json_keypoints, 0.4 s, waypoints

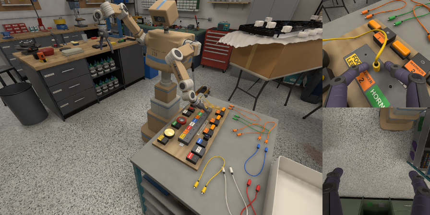R 430 -292 1222, 2 0 -100, 0 100 0, 126, tips 0 -74 146, 0 74 147. L 258 550 898, -61 41 -68, 56 83 0, 29, tips 0 24 146, 0 -22 146. Base. Camera 1125 785 1551, -64 -48 -60, -60 80 0
{"right": {"points": [427.8, -291.4, 1341.7, 430.3, -364.6, 1221.8, 430.5, -218.5, 1221.7], "thumb": [0.0, -74.4, 146.1], "index": [0.0, 73.7, 146.7]}, "left": {"points": [331.0, 501.6, 980.1, 272.0, 570.8, 898.0, 244.3, 529.8, 898.2], "thumb": [0.0, 23.5, 146.1], "index": [0.0, -22.4, 146.2]}, "base": [0.0, 0.0, 0.000]}

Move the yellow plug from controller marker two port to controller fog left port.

{"right": {"points": [427.8, -291.5, 1341.8, 430.4, -364.7, 1221.8, 430.5, -218.6, 1221.7], "index": [0.0, 73.6, 146.7]}, "left": {"points": [331.7, 500.7, 980.5, 270.3, 566.3, 898.5, 247.6, 532.7, 898.6], "thumb": [0.0, 18.5, 146.1], "index": [0.0, -18.4, 146.2]}, "base": [0.2, 0.0, 0.000]}
